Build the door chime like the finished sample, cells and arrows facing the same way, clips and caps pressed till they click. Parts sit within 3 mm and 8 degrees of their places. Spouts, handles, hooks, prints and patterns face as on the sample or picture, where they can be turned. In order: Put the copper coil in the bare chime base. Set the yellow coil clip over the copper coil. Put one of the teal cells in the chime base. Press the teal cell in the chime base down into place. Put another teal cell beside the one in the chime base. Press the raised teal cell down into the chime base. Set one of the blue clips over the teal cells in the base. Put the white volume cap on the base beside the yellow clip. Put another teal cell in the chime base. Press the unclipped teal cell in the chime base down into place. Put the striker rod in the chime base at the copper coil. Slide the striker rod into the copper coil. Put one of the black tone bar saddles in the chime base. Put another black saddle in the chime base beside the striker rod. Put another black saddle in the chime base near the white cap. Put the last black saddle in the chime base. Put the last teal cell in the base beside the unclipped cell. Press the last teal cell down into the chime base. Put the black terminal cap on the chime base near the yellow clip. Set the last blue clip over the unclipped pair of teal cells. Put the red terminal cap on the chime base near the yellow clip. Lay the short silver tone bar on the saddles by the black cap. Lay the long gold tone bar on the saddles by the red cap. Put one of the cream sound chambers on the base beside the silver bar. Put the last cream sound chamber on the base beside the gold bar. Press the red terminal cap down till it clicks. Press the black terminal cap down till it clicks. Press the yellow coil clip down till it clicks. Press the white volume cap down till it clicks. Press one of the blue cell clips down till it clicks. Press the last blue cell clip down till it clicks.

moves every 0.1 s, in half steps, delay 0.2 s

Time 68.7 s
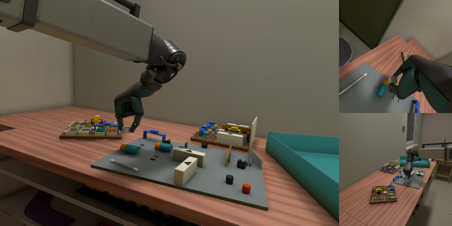C510 R475539401500600500406500534002t515531621i515566623m507532574r492528567l484530558e485484380

R426500601m500501498
R427500599
R424502599
R426502598
R434502588
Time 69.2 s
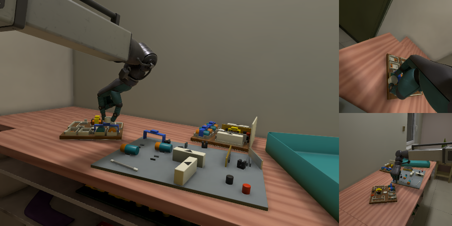C510 R453538430500600499406500534003t515531621i515566623m507533570r492528565l483531557e468484404

R446504572
R464506547
R481510524
R494510508
R500506503
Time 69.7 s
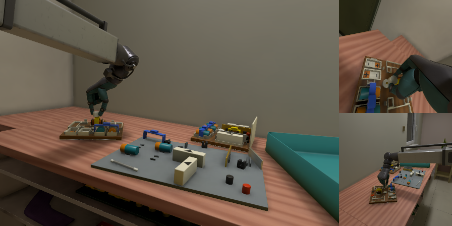C510 R437539451500600499406500534003t515531621i515566623m507533570r492528565l483531557e455485423

hold
hold
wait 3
R502500499
hold
hold
